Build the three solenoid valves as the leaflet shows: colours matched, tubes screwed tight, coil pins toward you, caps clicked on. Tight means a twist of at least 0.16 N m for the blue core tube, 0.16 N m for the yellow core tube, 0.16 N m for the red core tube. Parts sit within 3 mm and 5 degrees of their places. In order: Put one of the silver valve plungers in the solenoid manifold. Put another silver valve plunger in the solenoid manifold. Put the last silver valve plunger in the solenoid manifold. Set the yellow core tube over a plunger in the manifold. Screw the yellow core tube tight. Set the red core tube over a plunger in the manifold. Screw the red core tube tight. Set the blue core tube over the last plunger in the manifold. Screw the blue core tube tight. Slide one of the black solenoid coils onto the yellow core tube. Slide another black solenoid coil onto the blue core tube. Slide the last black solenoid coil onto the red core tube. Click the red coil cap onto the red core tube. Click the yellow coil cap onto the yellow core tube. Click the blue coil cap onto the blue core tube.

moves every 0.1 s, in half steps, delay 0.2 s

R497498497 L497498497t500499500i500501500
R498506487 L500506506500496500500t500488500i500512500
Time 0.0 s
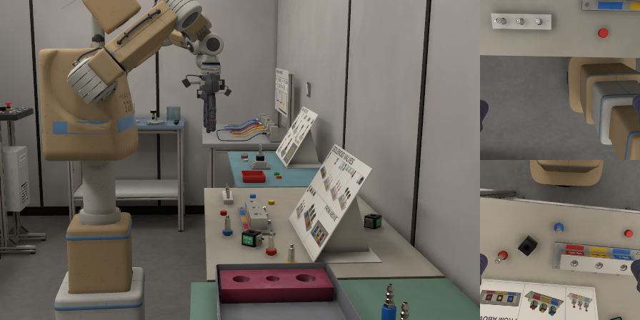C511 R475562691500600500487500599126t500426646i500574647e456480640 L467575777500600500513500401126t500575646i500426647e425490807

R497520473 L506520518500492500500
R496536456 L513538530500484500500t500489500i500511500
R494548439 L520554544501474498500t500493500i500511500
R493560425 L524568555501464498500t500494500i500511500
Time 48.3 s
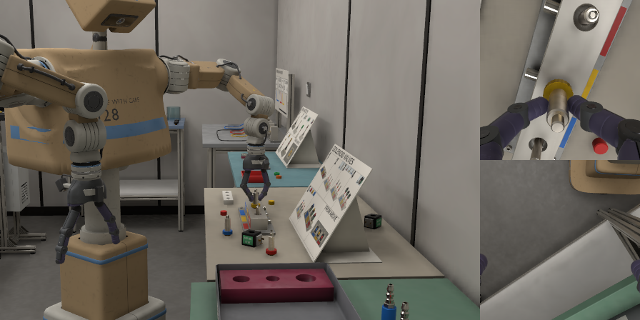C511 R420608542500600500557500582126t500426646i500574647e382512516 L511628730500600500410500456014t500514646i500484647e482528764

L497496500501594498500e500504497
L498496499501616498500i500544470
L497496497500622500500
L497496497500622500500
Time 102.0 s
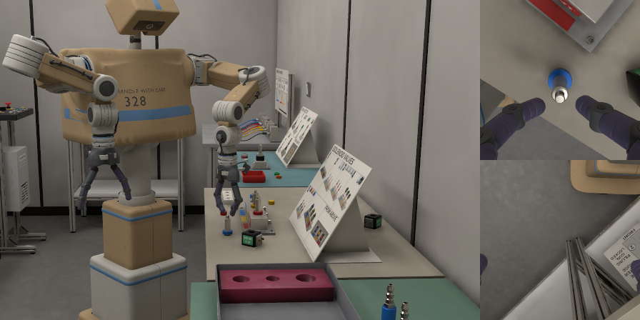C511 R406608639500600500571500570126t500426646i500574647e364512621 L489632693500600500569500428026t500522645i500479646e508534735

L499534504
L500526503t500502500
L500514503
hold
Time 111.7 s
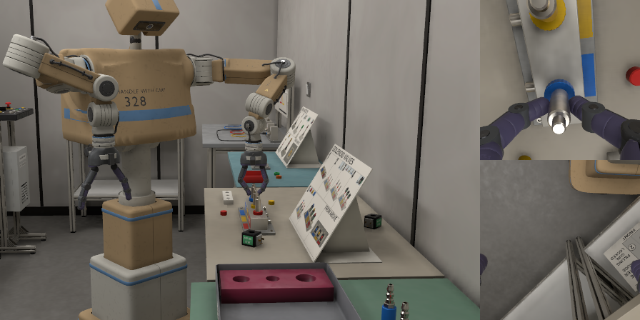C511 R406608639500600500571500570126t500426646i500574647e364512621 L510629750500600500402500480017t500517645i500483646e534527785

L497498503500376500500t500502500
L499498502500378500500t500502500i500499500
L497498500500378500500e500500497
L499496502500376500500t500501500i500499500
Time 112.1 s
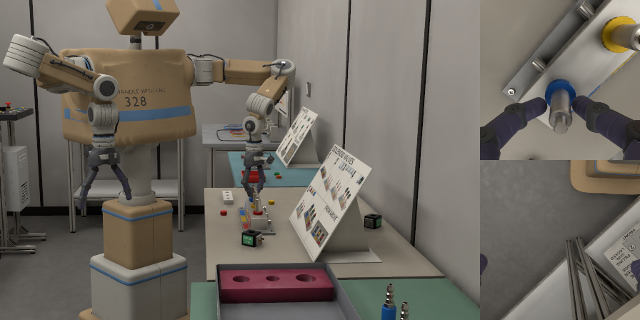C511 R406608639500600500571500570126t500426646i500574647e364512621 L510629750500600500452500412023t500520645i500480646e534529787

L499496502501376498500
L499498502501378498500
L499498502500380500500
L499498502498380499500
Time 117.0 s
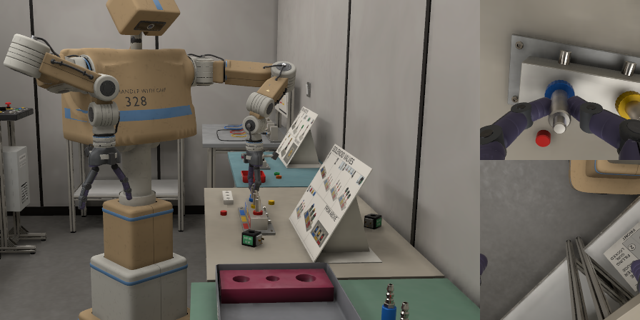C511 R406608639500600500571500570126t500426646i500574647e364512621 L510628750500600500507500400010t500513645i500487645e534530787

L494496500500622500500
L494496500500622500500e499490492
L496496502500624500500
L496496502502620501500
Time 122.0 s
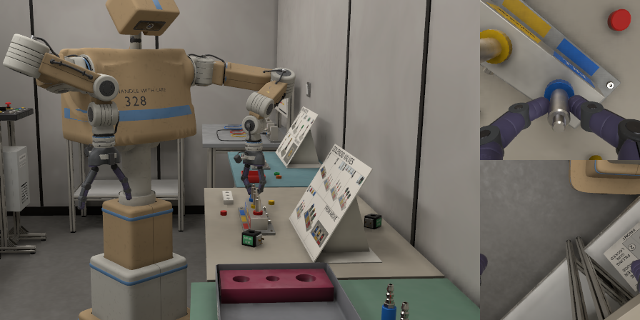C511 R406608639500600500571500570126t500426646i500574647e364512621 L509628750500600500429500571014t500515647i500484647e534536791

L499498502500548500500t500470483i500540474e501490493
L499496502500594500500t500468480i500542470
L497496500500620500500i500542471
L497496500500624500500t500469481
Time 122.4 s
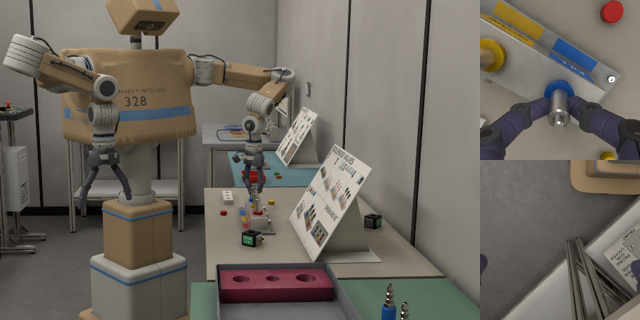C511 R406608639500600500571500570126t500426646i500574647e364512621 L509628750500600500456500590010t500513645i500486646e534535790

L497496500500622500500
L497496500500622500500e499492492
L497496500500624500500
L497496500500622500500
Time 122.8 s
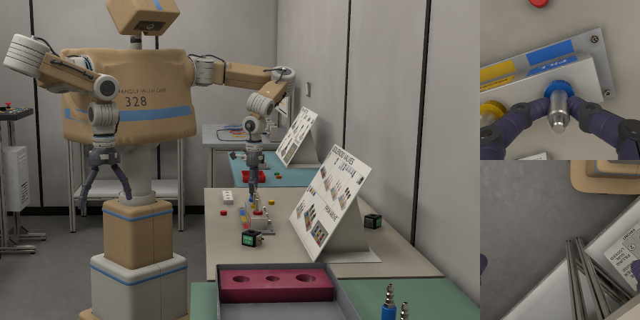C511 R406608639500600500571500570126t500426646i500574647e364512621 L510629750500600500542500591010t500513645i500486646e534534790

L496496499500622500500e501490490
L496496499498624499500
L496496499498622499500
L494496500501620498500
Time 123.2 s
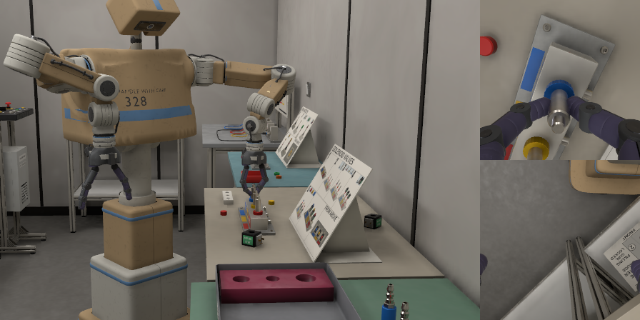C511 R406608639500600500571500570126t500426646i500574647e364512621 L510629750500600500597500525010t500513645i500486646e534532789

L494496500501624498500
L494496500500626500500e499492492
L496496502500624500500
L496496502500622500500
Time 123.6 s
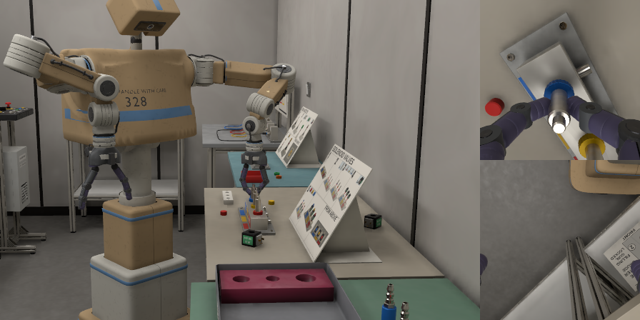C511 R406608639500600500571500570126t500426646i500574647e364512621 L510629750500600500581500441010t500513645i500486646e534532788

L496496502500624500500e501488493
L495496503500622500500
L495496503498622499500
L496496505500624500500
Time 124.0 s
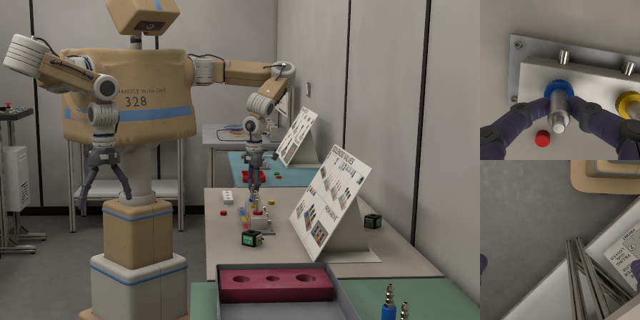C511 R406608639500600500571500570126t500426646i500574647e364512621 L510629749500600500507500400010t500513645i500486646e534530787

L497496503500626500500
L497496503500624500500e498488490
L497496503500622500500
L497496503500624500500
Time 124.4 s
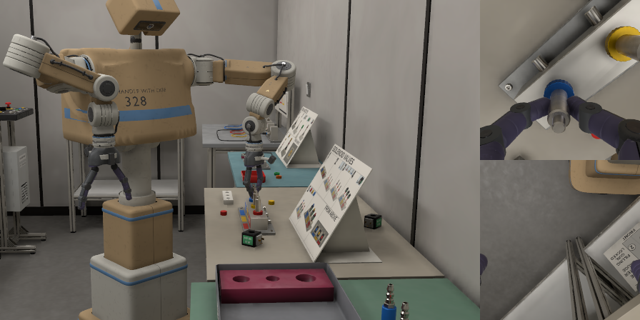C511 R406608639500600500571500570126t500426646i500574647e364512621 L510629750500600500428500431010t500513645i500486646e534529786

L497496503500624500500
L497496503498614499500
L499496502500576500500t500470482i500543470
L499496502500530500500
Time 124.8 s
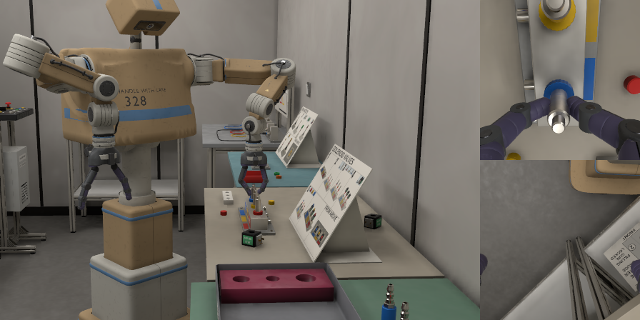C511 R406608639500600500571500570126t500426646i500574647e364512621 L509629750500600500401500511010t500512645i500486646e534527786

hold
hold
L499496502500494500500t500476488i500534480
L499498502500484500500t500492497i500513495
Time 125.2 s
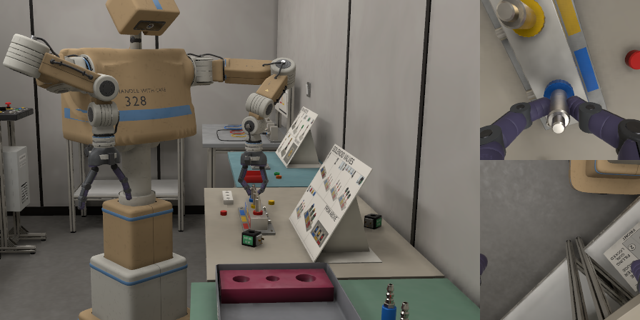C511 R406608639500600500571500570126t500426646i500574647e364512621 L509629750500600500403500524010t500513645i500486646e534527786

L499498502500450500500t500501500i500499500e501496496
L499498502500412500500t500503500i500497500
L499500502500390500500t500504500i500496500
L499502502500382500500i500497500
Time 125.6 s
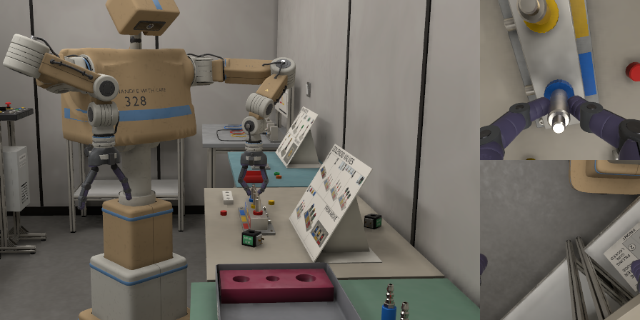C511 R406608639500600500571500570126t500426646i500574647e364512621 L509629750500600500401500490015t500515646i500484646e534527785

L499502502500378500500
L497500503500380500500t500503500e500510503
L499500502498380499500t500503500i500499500
L499500502498382499500i500499500
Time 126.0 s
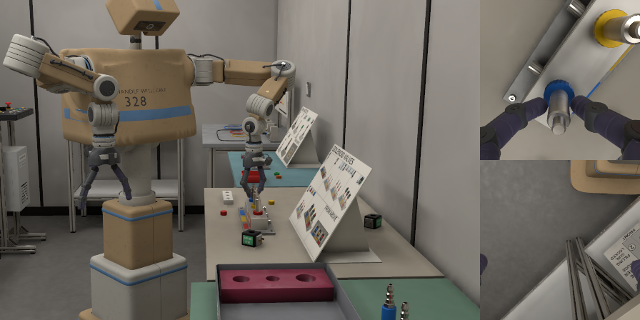C511 R406608639500600500571500570126t500426646i500574647e364512621 L509630750500600500443500418021t500518646i500481646e534530787

L499500502500380500500t500502500i500499500e498508499
L499502502500380500500
L497502500500378500500
L499502502500382500500i500499500e500506500
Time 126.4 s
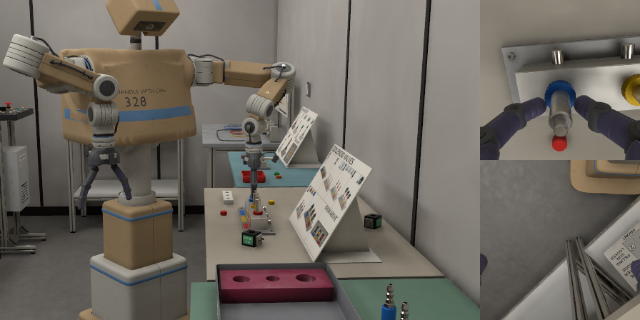C511 R406608639500600500571500570126t500426646i500574647e364512621 L510630750500600500527500404025t500521646i500480646e534532787

L499500502500378500500
L499500502500386500500
L497500503500426500500
L499498502
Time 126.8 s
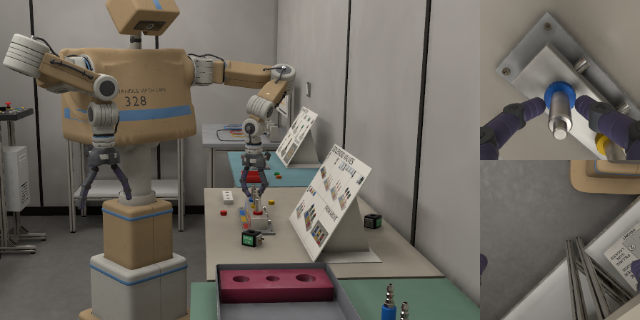C511 R406608639500600500571500570126t500426646i500574647e364512621 L509631750500600500590500456026t500522646i500479646e534534788

hold
L499496502500500500500
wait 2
L499500502t500496500i500504500
hold
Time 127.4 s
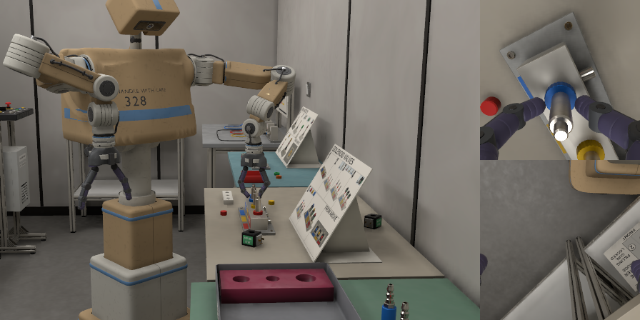C511 R406608639500600500571500570126t500426646i500574647e364512621 L509631750500600500594500467026t500522646i500479646e534534788

L499500502t500496500
Lt500496500i500504500
Lt500496500i500504500
L497498500t500501500i500499500
L497504500t500489495i500517492
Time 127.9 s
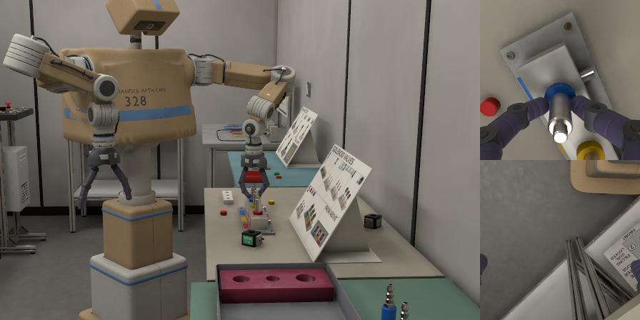C511 R406608639500600500571500570126t500426646i500574647e364512621 L510631750500600500594500467017t500516646i500483647e534534788

L499510502498508499500t500477488i500534481
L499512502498544499500t500469481i500544470
L502514501500586500500t500470482i500544471e499500492
L502514501500610500500e499498489
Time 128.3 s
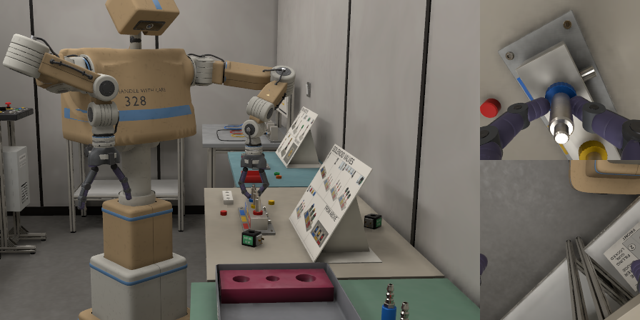C511 R406608639500600500571500570126t500426646i500574647e364512621 L509632750500600500590500456015t500515645i500484645e534534788

L500514500498612499500t500470483e501496490
L500514500498612499500
L500514500498614499500
L500514500497612500500
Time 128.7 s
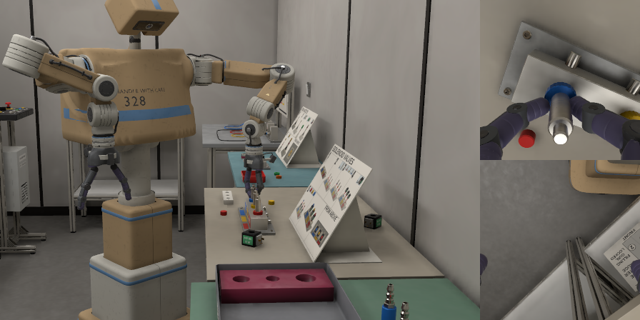C511 R406608639500600500571500570126t500426646i500574647e364512621 L509632750500600501531501405015t500515644i500483646e534532786

L500514500497614500500
L500514500497614500500
L500514500497610500500e499498492
L498512499497586500500
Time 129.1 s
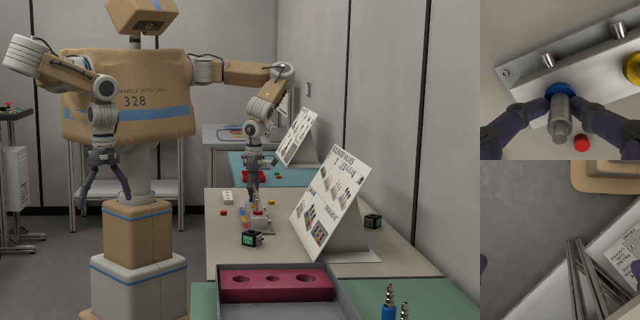C511 R406608639500600500571500570126t500426646i500574647e364512621 L509632750500600501454501411015t500515644i500483646e534531785

L498512499497562500500e500512503
L498512499497546500500e501524514
L500512497496542502500e499516510
L498512499497528503500e499510504
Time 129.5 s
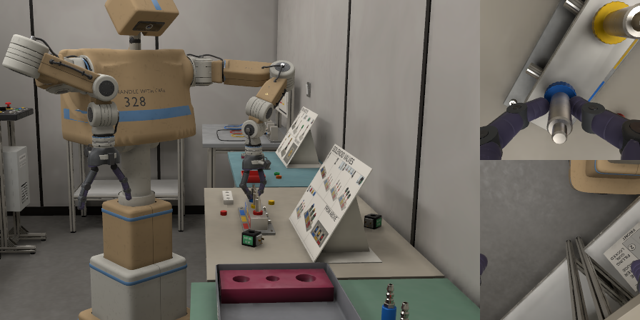C511 R406608639500600500571500570126t500426646i500574647e364512621 L510632750501600501418501443015t500515644i500483646e534531785

L498512499499512502500
hold
hold
L498506499t500472484i500543472
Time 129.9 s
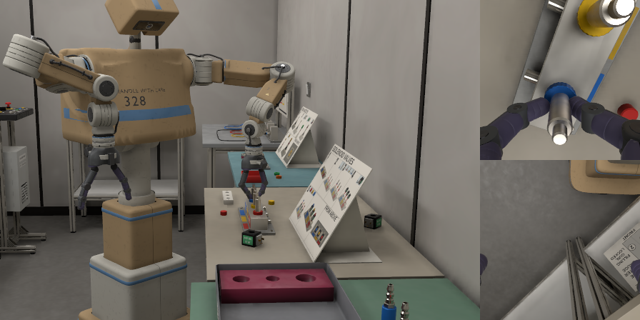C511 R406608639500600500571500570126t500426646i500574647e364512621 L510632750501600501412501453014t500514644i500483645e534531785

L498500499t500483492i500531484
L498494499t500507500i500501498
L498488499t500525502i500478501
L497474500t500528502i500473501
L496460502
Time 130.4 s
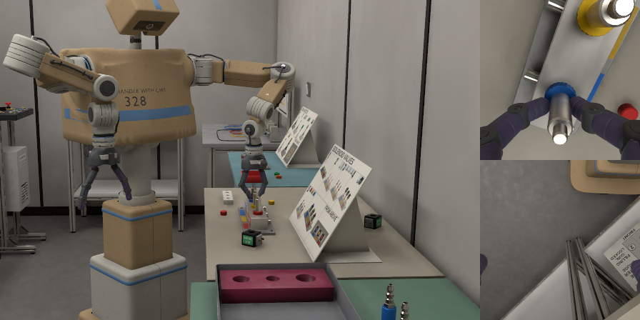C511 R406608639500600500571500570126t500426646i500574647e364512621 L510632750500600500412501453017t500517644i500484645e534531786

L497448503t500508500i500489500
L500438503500496500500t500501500
L505438504500478500500
L509446505500454500500i500501500
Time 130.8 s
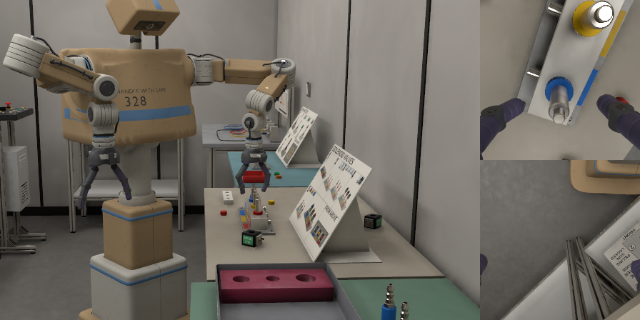C511 R406608639500600500571500570126t500426646i500574647e364512621 L510623750500600499411500454067t500542646i500458647e534524789

L525460511502428501500
L542474518502410501500e497484537
L561486524500406500500
L573492529500404500500
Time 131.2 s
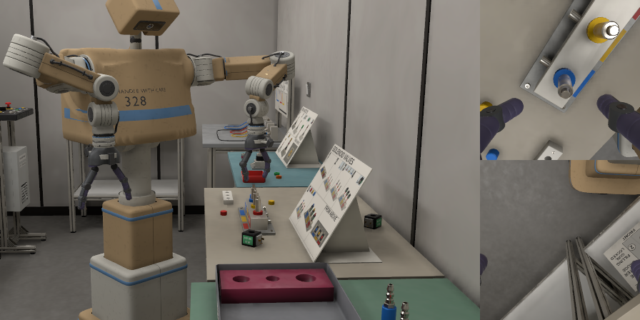C511 R406608639500600500571500570126t500426646i500574647e364512621 L513613751500600499435500424066t500542646i500459647e534520795

L585498534500404500500
L595502535500402500500
L596508533501404498500
L594512532501404498500
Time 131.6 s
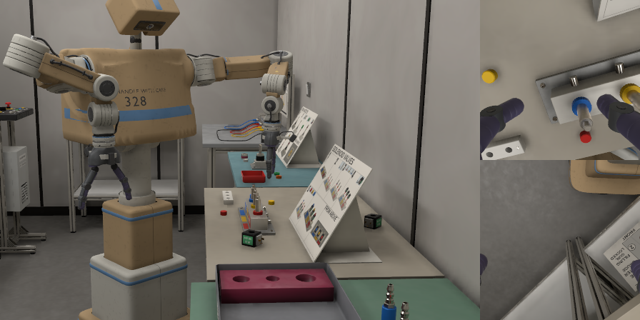C511 R406608639500600500571500570126t500426646i500574647e364512621 L530612757499600499500499400066t500542646i500459647e532521807

L597514529501404498500e502506501
L598516527501404498500e505506486
L599520523500402497500e505512470
L594524520500404497500
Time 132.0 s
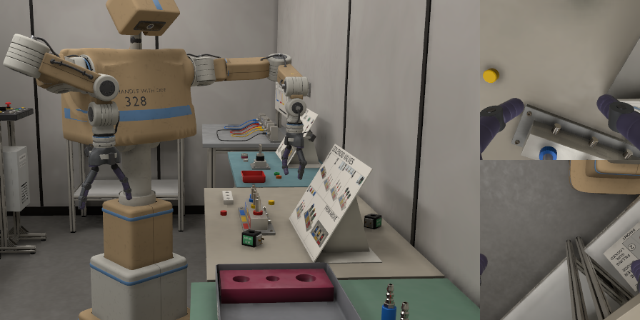C511 R406608639500600500571500570126t500426646i500574647e364512621 L550615764499600499565500424066t500542646i500459647e532523808

L589524517500402497500
L576524513501406498500
L560528510501404498500
L543532506501406498500
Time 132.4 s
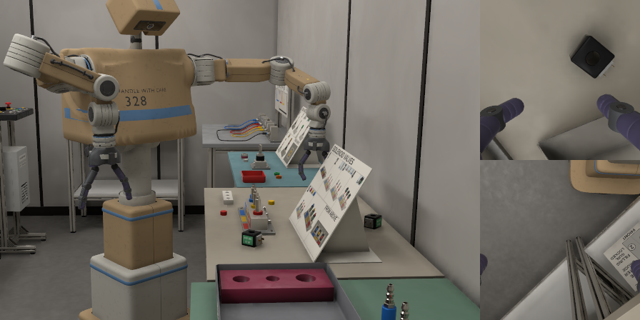C511 R406608639500600500571500570126t500426646i500574647e364512621 L570620768499600499599501484066t500542646i500459647e534528800

L521532503500420497500
L507528501500438497500
L500516500501466498500
L497504500501488498500
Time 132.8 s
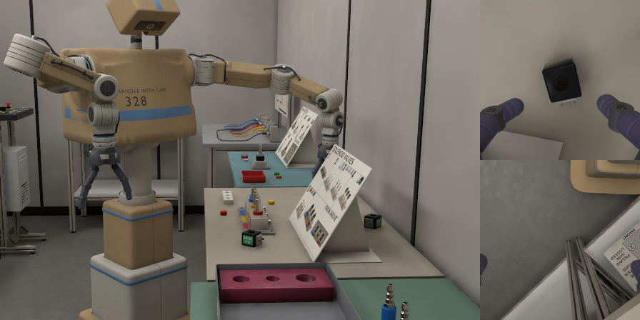C511 R407608639500600500571500570126t500426646i500574647e364512621 L578627770499600499589501545066t500542646i500459647e534535792

hold
hold
hold
hold
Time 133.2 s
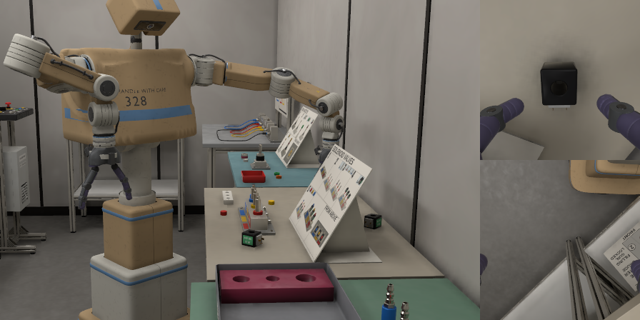C511 R406608639500600500571500570126t500426646i500574647e364512621 L578629770500600500584500554066t500542646i500459647e534536791

L494494500
L493494499
hold
hold
hold
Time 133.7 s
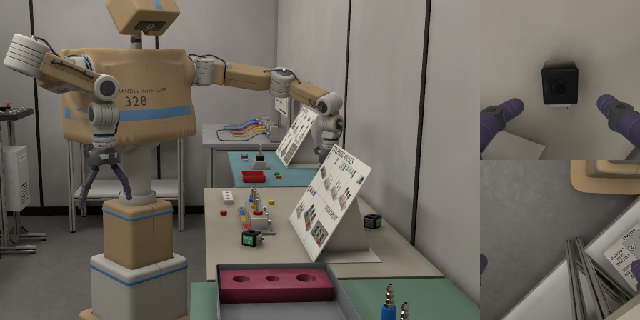C511 R406608639500600500571500570126t500426646i500574647e364512621 L578629770500600500584500554066t500542646i500459647e534535792

L496506502500502500500t500495500i500505500
L496518502
L496526502500502500500t500499500i500501500
L496530502500502500500t500493499i500511499
L496530502t500499500i500502500
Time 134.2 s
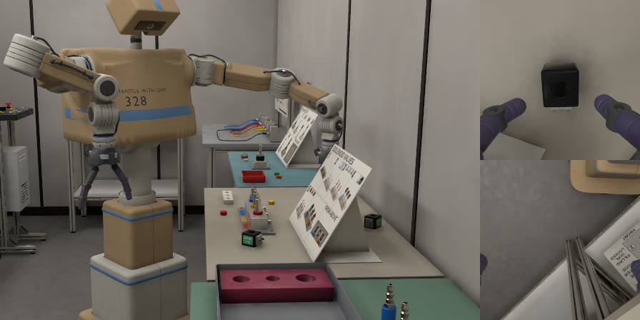C511 R406608639500600500571500570126t500426646i500574647e364512621 L578632770500600500585500553058t500538646i500463647e534538790

L494530500t500493499i500510499
L496528502t500502500i500496500
L496524502
L496514502
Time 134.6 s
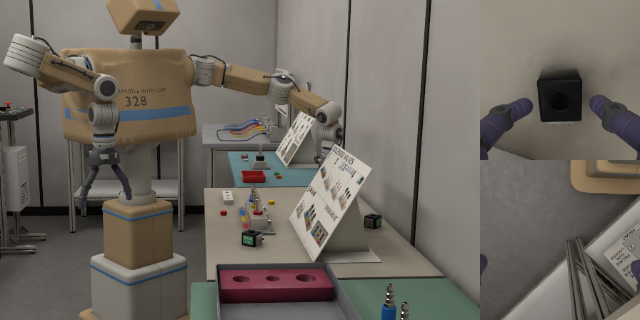C511 R406608639500600500571500570126t500426646i500574647e364512621 L578639770499600500585501552047t500533646i500469646e532543786

hold
hold
hold
L494496500501502498500t500495500i500505500
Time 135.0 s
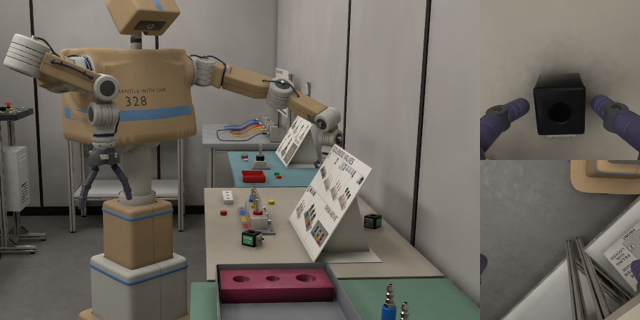C511 R406608639500600500571500570126t500426646i500574647e364512621 L578642770500600500585500552056t500536646i500464646e532545785

hold
Lt500495500
L496494502t500495500i500505500
Lt500495500i500505500
L496496502t500495500
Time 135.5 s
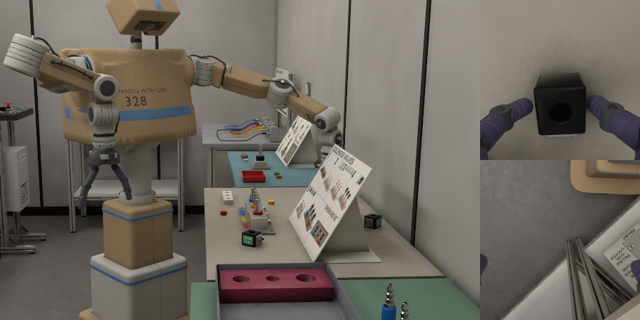C511 R406608639500600500571500570126t500426646i500574647e364512621 L578642770500600500586500551046t500531646i500468646e532545785

Lt500501500i500504500
L494492500t500497499i500505499
L494474500500508500500t500488496i500518495
L493454502500518500500t500479493i500528490
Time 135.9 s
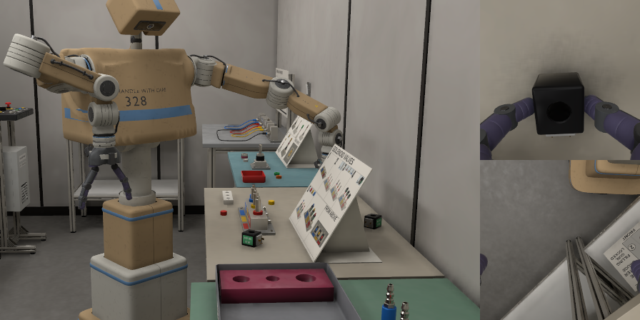C511 R406608639500600500571500570126t500426646i500574647e364512621 L578642770500600500586500551040t500529646i500472647e532544785

L482438500498532499500t500477492i500531488
L464434495500546500500i500531487
L438434489500564500500
L415440485500576503500e500452555
